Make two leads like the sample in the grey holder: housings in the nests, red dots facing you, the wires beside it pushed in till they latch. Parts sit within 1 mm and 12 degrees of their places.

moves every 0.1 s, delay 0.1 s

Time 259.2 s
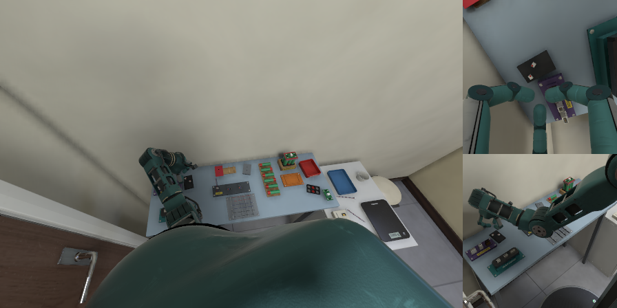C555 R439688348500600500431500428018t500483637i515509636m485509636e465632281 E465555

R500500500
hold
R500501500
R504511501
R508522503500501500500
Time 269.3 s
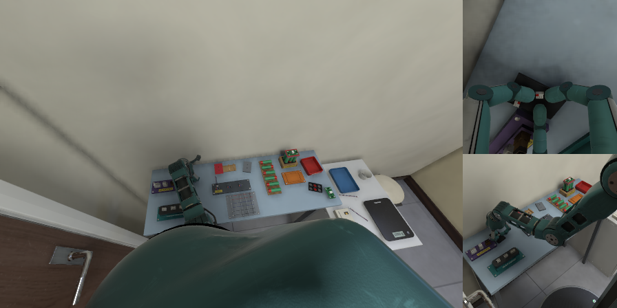C555 R444705349500600500525500403017t500483637i515509636m485508636e477640273 E465555

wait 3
R500501500
hold
hold
R500501500t500499500
R500502500
hold
hold
R500501500
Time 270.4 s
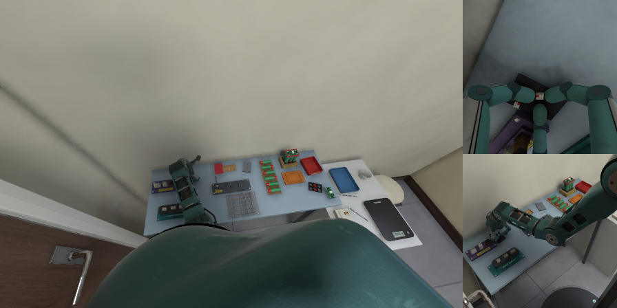C555 R444705349500600500525500403018t500483636i515508636m485508636e477640274 E465555

hold
R500500500i501501501m499501501
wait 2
Rt500505500i496498500m504498500
hold
Rt500505500i496497500m504497500
R500501500t500504500i496497500m504497500
Rt500499500i500500499m504497500
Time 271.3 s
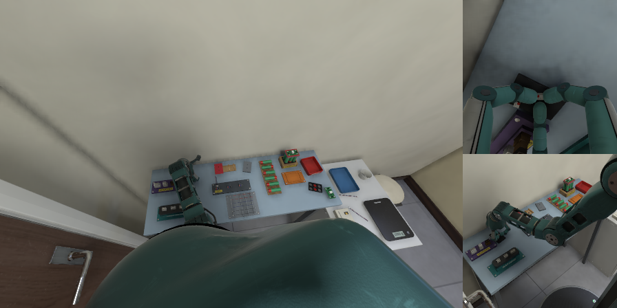C555 R444705349500600500525500403009t500487637i512507637m490506637e477640274 E465555

Rm505497500
Ri500500499m505497499
Rt500501499i499499499m500500499
Rt500503499i497498499m500500499
hold
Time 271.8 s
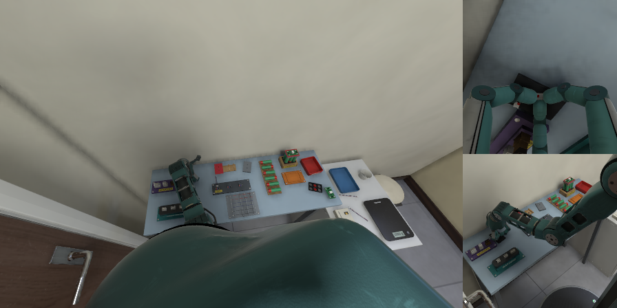C555 R444705349500600500525500403007t500487636i512507636m493504636e477640273 E465555

Rm501499499
hold
hold
hold
R500497500
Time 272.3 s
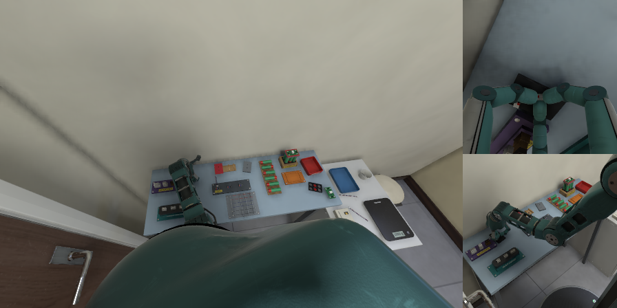C555 R444705349500600500525500403006t500487636i512507636m494504635e477640273 E465555

R500494499
R500495496
R501497493
R502498491
R502499490
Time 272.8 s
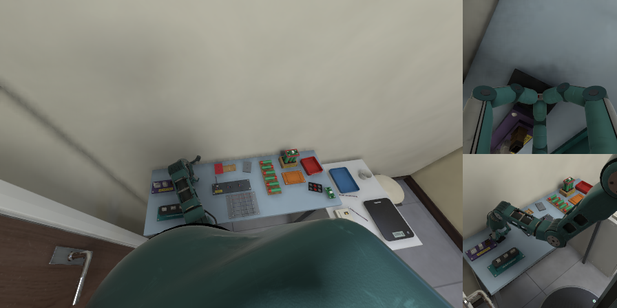C555 R444703346500600500525500403006t500487636i512507637m494504636e478641271 E465555

R502500489
R501500490
R501502493
R501503496
R500504498
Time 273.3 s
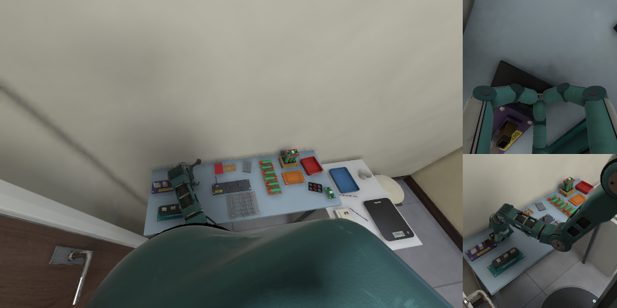C555 R445704342500600500525500403006t500487636i512507637m494504636e480643267 E465555

R500504499
R500503500
hold
hold
hold
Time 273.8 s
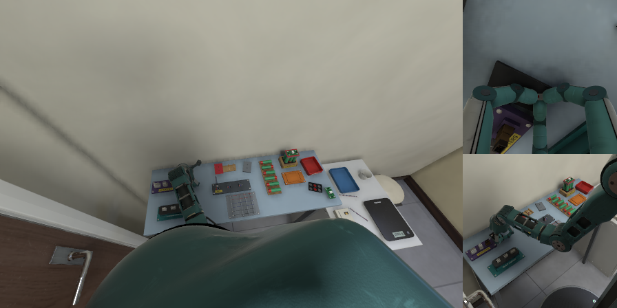C555 R445705342500600500525500403006t500487636i512507637m494504636e480643267 E465555

Rt500501500i499499499
Rt500500499i499500500m501500500
Rt500499500i501501500m499501500
Rt500498500i502501500m498501500
Rt500497500i503502500m497502500
Rt500497500i503502500m497502500
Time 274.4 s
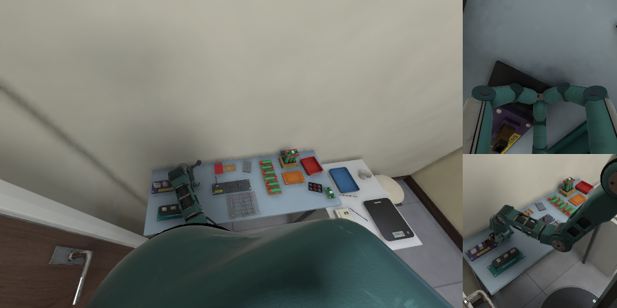C555 R445705342500600500525500403009t500486636i513507637m492504636e480643267 E465555

Rt500497500i502501500m494504500
Rm494503501
hold
hold
hold
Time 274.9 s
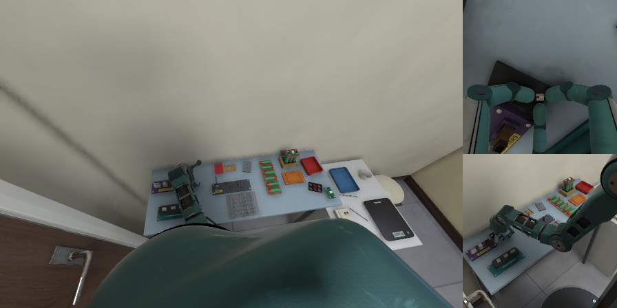C555 R445705342500600500525500403018t500482636i515509637m486508636e480643267 E465555

hold
R500499500500501500500
R501493501500503500500
R501486503500506500500
R501484505500512500500
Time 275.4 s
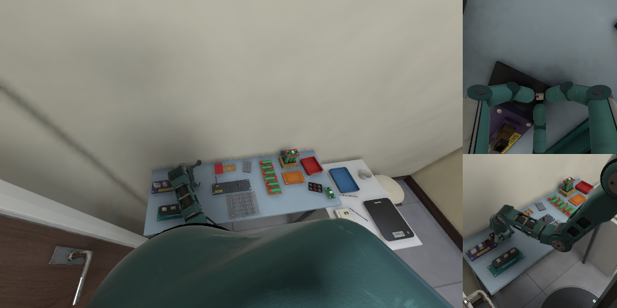C555 R445703342500600500522500402018t500482636i515509637m485508636e480643267 E465555

R501486506500516500500
R500488506500518500500
R499488506499519500500
R497489506499519499500
R495491507500518499500
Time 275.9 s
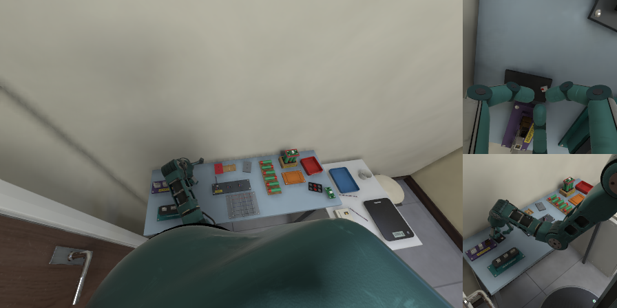C555 R445695345499600499491499400018t500482636i515509637m485508636e476640271 E465555

R494492507500518500500
R494492507500519500500
R493491507500519499500
R493492506500518499500
R494492506500518500500
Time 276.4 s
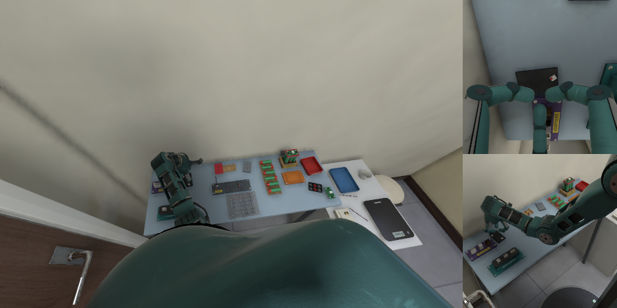C555 R442691348500600499460499408018t500482636i515509637m485508636e471636277 E465555

R494492505500518500500
R495493505500516500500
R495494504500513500500
R496495503500510499500
R497496502500508499500
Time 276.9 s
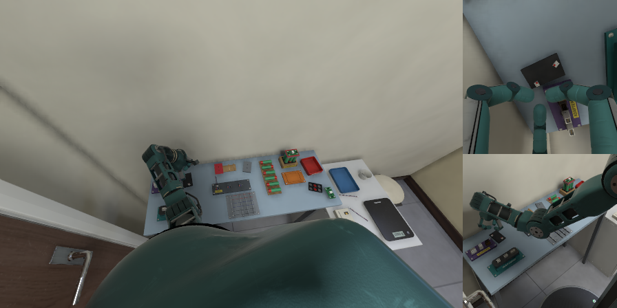C555 R439687351500600500433500426018t500482636i515509637m485508636e464629284 E465555

R499498501
hold
R500500500500500500500
hold
R501501499
R506508496
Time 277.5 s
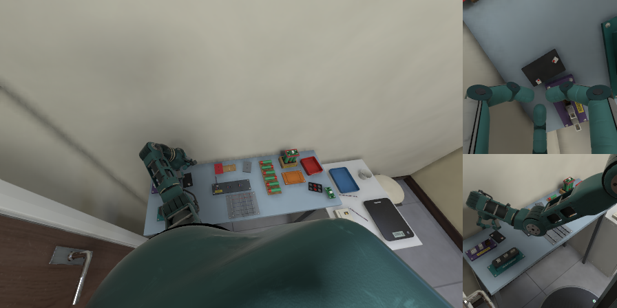C555 R439687352500600500429500430018t500482636i515509637m485508636e463629285 E465555

R512517492
R517524489500499501500
R519527487
R515525487500499500500
R508522489
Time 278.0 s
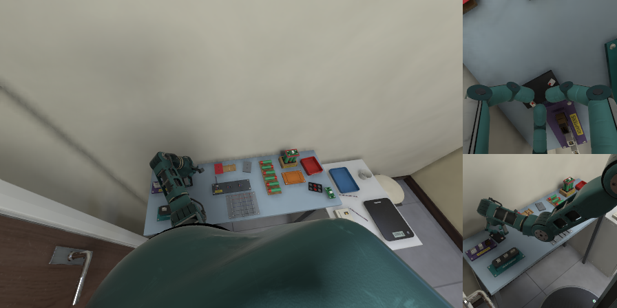C555 R446699346500600500430499429018t500482636i515509637m485508636e469635278 E465555

R503517493
R501513497500499500500
R500507499
hold
hold
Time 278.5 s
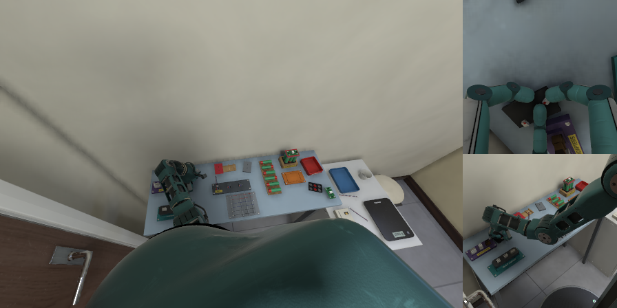C555 R447704344500600500430500428018t500482636i515509637m485508636e470636277 E465555

hold
hold
R500501500
R500503500
hold
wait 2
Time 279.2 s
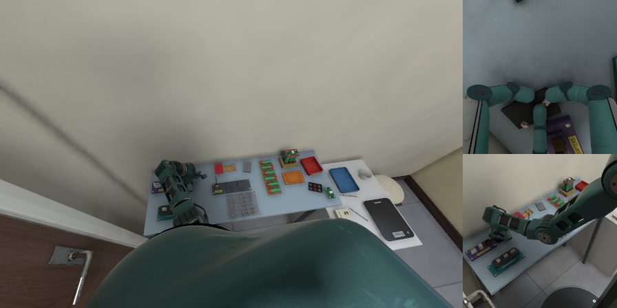C555 R447705344500600500430500428018t500482636i515509636m485509636e470636277 E465555

hold
R500501500m499501500
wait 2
Rm499501501
hold
Rt500503501i498499501m501499501
Rt500505500i496498500m504498500
hold
Rt500505500i495497500m504498500
Rt500504500i500500501m500500501
Rt500504500i501500500
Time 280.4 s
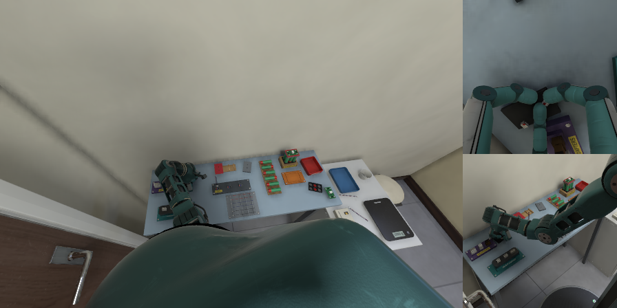C555 R447705344500600500430500428010t500489636i512507637m487507637e470636277 E465555

Rt500504500i500500499m500500499
Rt500504500
Rt500499500m501499500
Rt500500499i497498498m503498498
hold
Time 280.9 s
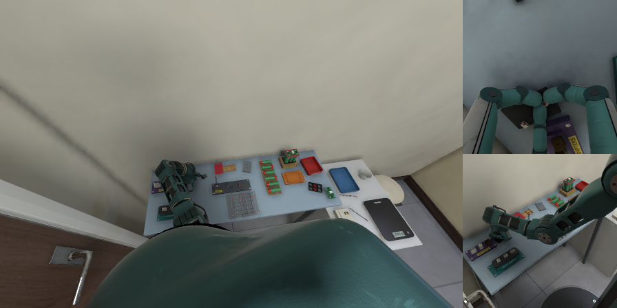C555 R447705344500600500430500428008t500493636i512507636m488507636e470636277 E465555

hold
Rm503498499
hold
hold
hold
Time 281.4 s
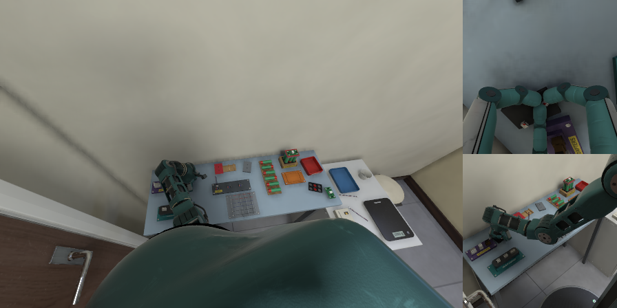C555 R447705344500600500430500428007t500493635i512507636m488507636e470636277 E465555

R500500500
hold
hold
hold
hold
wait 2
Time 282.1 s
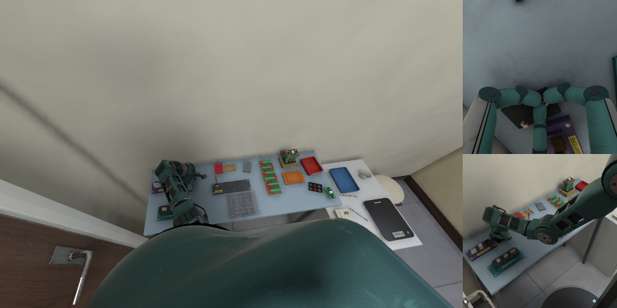C555 R447705344500600500430500428007t500493635i513507636m488507637e470636277 E465555

hold
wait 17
R500492500
R500484499500501501500
R500484496498505505500
R500489493496510508500
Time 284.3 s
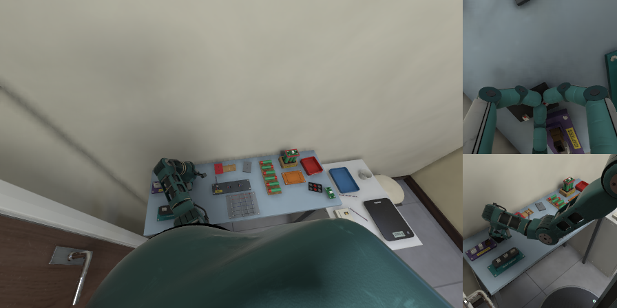C555 R447700343497600499428497431007t500493635i512507636m488507637e472637276 E465555

R500492491495513510500
R500493490495513511500
R499494489495513512500
R499494489494514512500
R500494489494514512500
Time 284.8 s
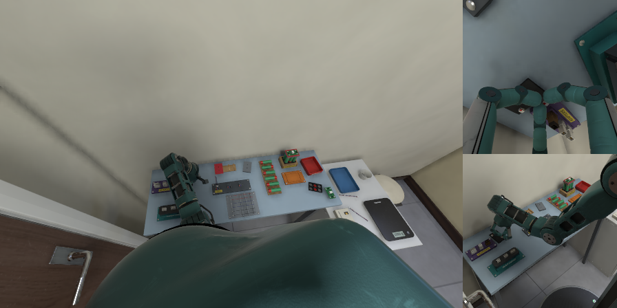C555 R446696338475597493416475452007t500493635i512507636m488507637e476639274 E465555

R499493490495514512500
R499493490494514512500
R500494490494514511500
R500494491494513511500
R501495491494513512500
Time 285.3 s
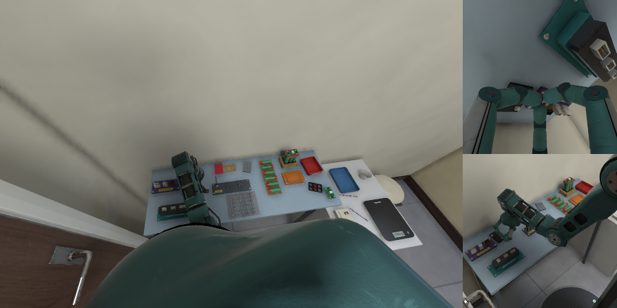C555 R445692332453588493415452478007t500493635i512507636m488507637e482641271 E465555

R501494492494514512500
R501494492493514511500
R501494492493513511500
R501494493493513512500
R502494494493513512500
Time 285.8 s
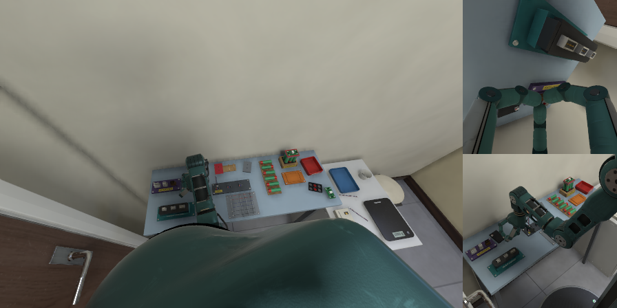C555 R445689328434575498425434506007t500493635i512507636m488507637e487643267 E465555

R502494495493513512500
R502494495492512512500
R502494496492512512500
R503495496492512512500
R503495496492512512500
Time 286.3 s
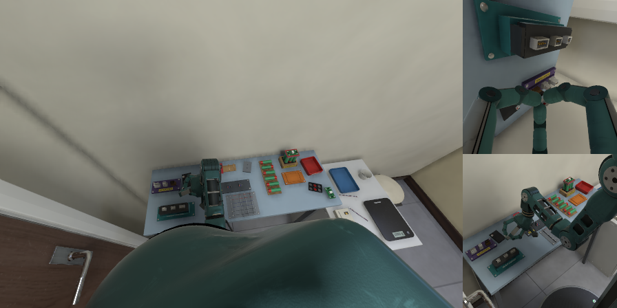C555 R446685326419558506446422532007t500493635i512507636m488507637e491645263 E465555

R502494497491512512500
R502495497491512512500
R503495497491511512500
R503496497491511512500
R503496497491511512500
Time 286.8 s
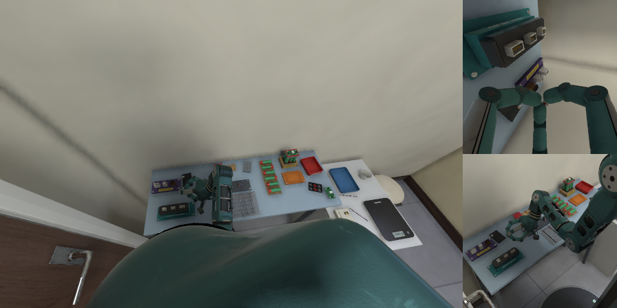C555 R447682324410541517474420554007t500493635i512507636m488507637e494646258 E465555

R503496498490510512500
R503497498490510513500
R504498498490510513500
R504498498490510513500
R503498498490510513500
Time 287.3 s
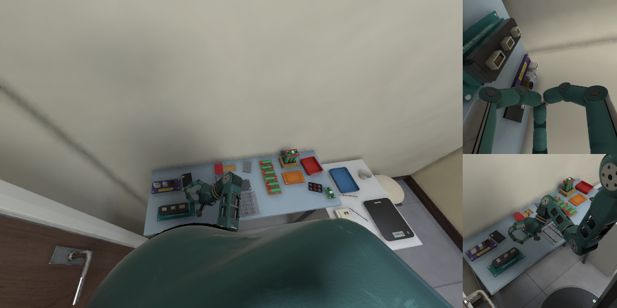C555 R449679324407523529504430571007t500493635i512507636m488507637e496647254 E465555

R503498498490509513500
R504499499490509512500
R505499499490509512500
R505499499491510513500
R504499499490510513500
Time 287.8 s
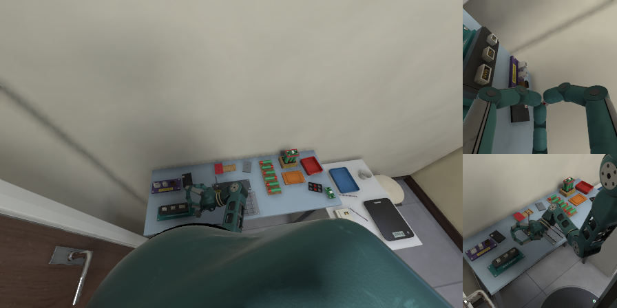C555 R451678323410508542533448579007t500493635i512507636m488507637e496647250 E465555

R505500499490509513500
R506500500490509513500
R506500500490509513500
R506500500490509513500
R506500500490509513500
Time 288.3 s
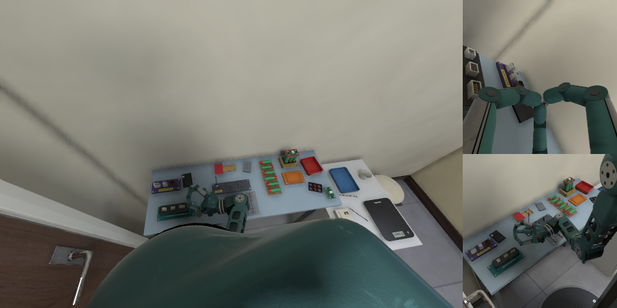C555 R455678324418496557556475579007t500493635i512507636m488507637e496648247 E465555

R506500500490509513500
R507500500490509513500
R508500500490509513500
R508500500490509513500
R508500499490509513500
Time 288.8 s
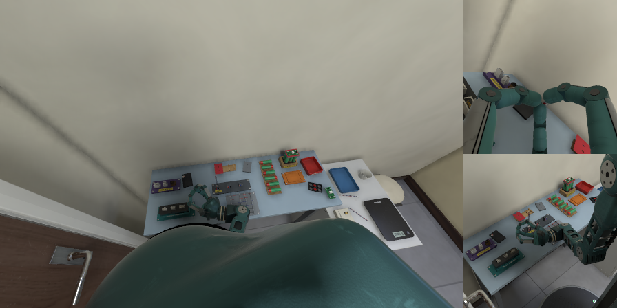C555 R458678324429490570570502571007t500493635i512507636m488507637e495648244 E465555

R509500499490508514500
R510500500490508514500
R510501501490508514500
R510501500490508514500
R511501501490508514500
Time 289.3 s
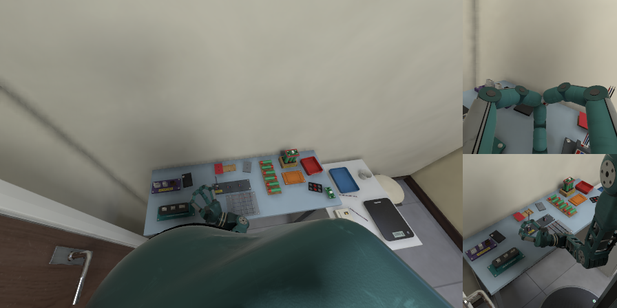C555 R465678325445489583575537555007t500493635i512507636m488507637e493648239 E465555

R512502501490507514500
R513502501490507514500
R514502502490507514500
R515503503490507514500
R515504504490507515500
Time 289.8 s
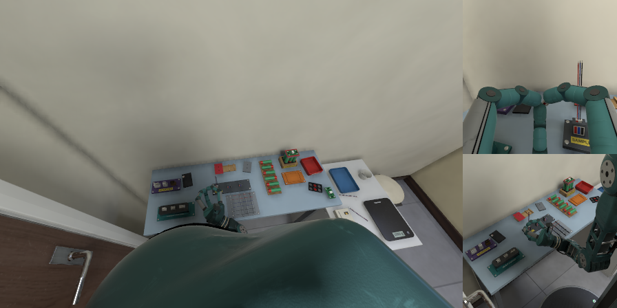C555 R472679326459493591567565535007t500493635i512507636m488507637e492648236 E465555

R516504504490507515500
R517504505491507515500
R518504506491507515500
R518504508491507515500
R518504509491507515500
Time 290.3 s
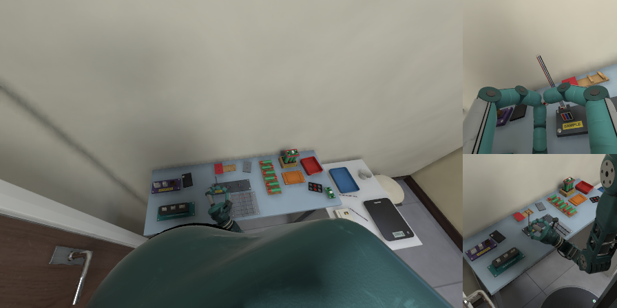C555 R482682329472500596548586514007t500493635i512507636m488507637e492648235 E465555

R518504510491507515500
R519504511491507515500
R518505512491507515500
R517505514491507515500
R515505515491506514500
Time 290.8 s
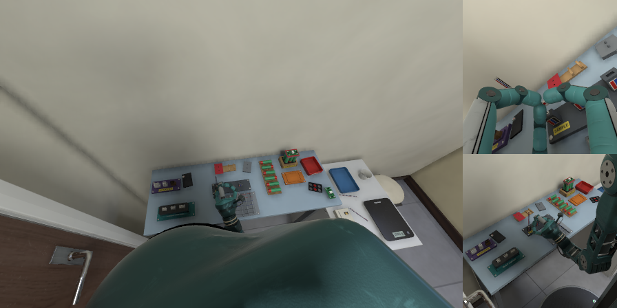C555 R491684335482510598525597495007t500493635i512507636m488507637e492648235 E465555

R513504515492506513500
R510504513493505511500
R507505511494504509500
R503503506
hold
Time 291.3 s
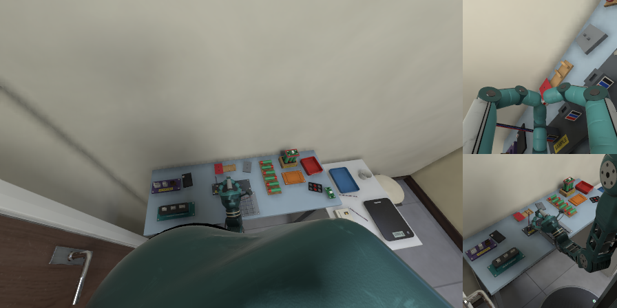C555 R497687342487519597503598481007t500493635i512507636m488507637e493648236 E465555

R500500500499500500500
hold
R500500500500500500500
hold
hold
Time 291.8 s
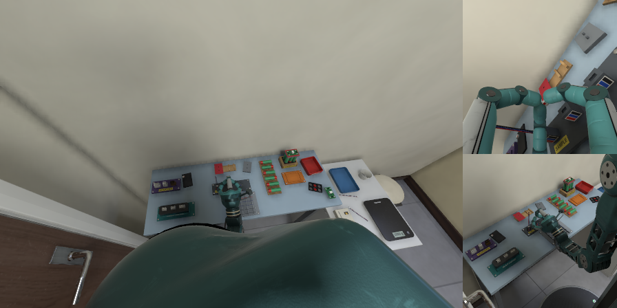C555 R497687342487520597503598480007t500493635i512507636m488507637e493648236 E465555

hold
R501506500
R501511500
R500509500
hold
R500500500
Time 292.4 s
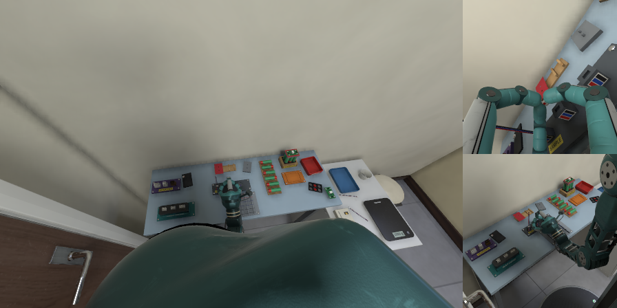C555 R497690342487520597503598480007t500493635i512507636m488507637e494648239 E465555

hold
hold
hold
hold
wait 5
R500502499
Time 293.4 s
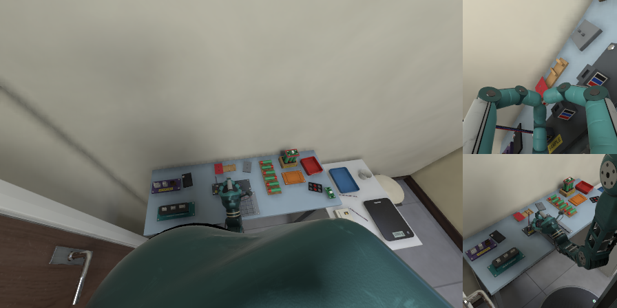C555 R497690342487520597503598480007t500493635i512507636m488507637e494648239 E465555

R500505497500499500500
R501505497
R501505497501499501500
hold
hold
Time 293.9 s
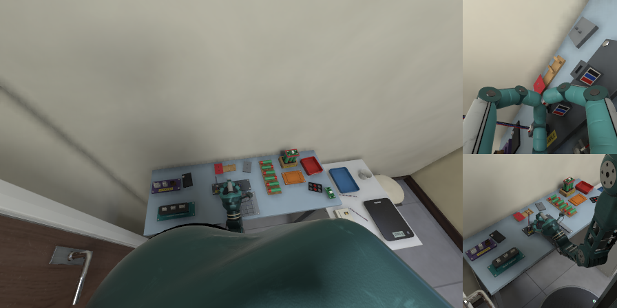C555 R498693341485519597503598481007t500493635i512507636m488507637e494648241 E465555

hold
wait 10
R500500500501500498500
R500500499502500497500
hold
hold
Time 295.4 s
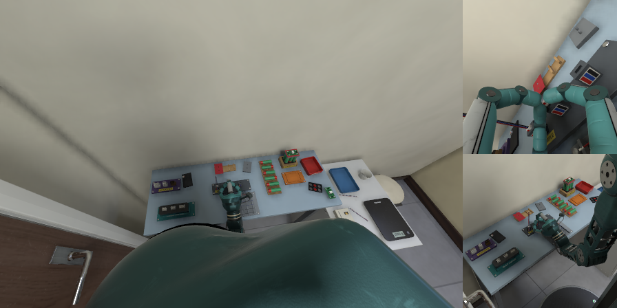C555 R497693340486518597505598483007t500493635i512507636m488507637e495648242 E465555

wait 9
R500501500
hold
R500501500
R500501500
hold
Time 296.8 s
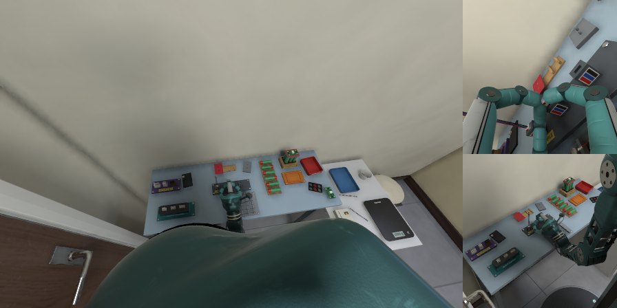C555 R497693340486518597505598483007t500493635i512507636m488507637e495648243 E465555

hold
hold
hold
hold
R500501500
hold
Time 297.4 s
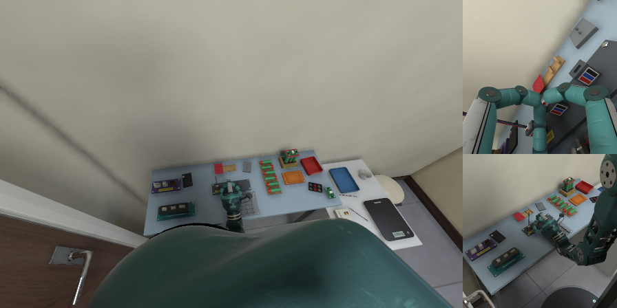C555 R498693341486518597505598483007t500493635i512507636m488507637e495648243 E465555

hold
hold
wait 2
Rt500499500i497498499
Rt500496500i499499499m501500498
Rt500492501i501501500m498501499
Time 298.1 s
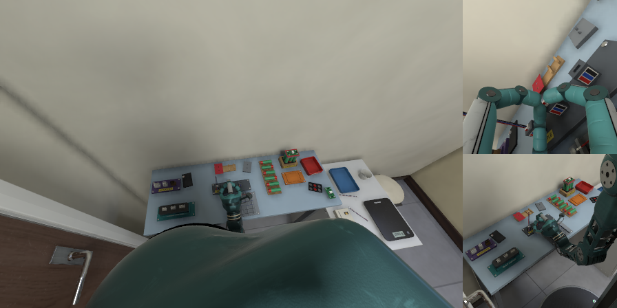C555 R498693341486518597505598483007t500493635i513507636m488507637e495648243 E465555

Rt500491501i503501500m497502500
hold
Rm497502501
Ri502501500
hold
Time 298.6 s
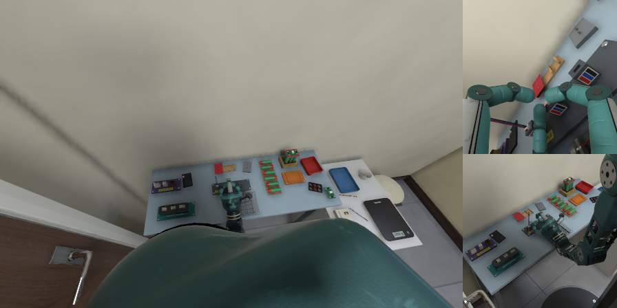C555 R498693341486518597505598483017t500483636i515508636m485508636e495648243 E465555

hold
hold
hold
hold
hold
